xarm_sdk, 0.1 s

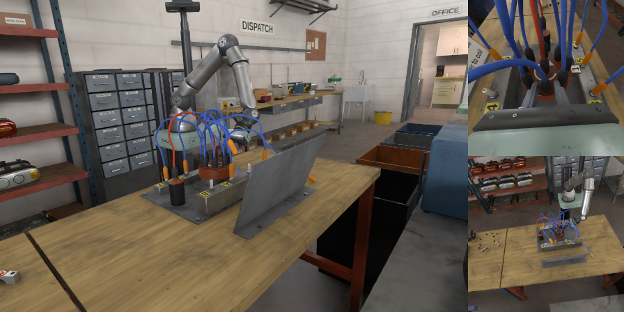R 481 -128 126, 2 -80 -60, -100 -3 1, 31. Base. Camera 1258 -888 444, -66 69 -29, 73 68 -5
arm.set_servo_cartesian([481.2, -128.4, 125.8, 179.3, -52.9, -87.8])
arm.set_gripper_position(240)
base.move(0.0, 0.0, 0.0)

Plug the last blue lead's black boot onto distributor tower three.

arm.set_servo_cartesian([481.3, -128.1, 126.0, 179.2, -52.9, -87.8])
arm.set_gripper_position(279)
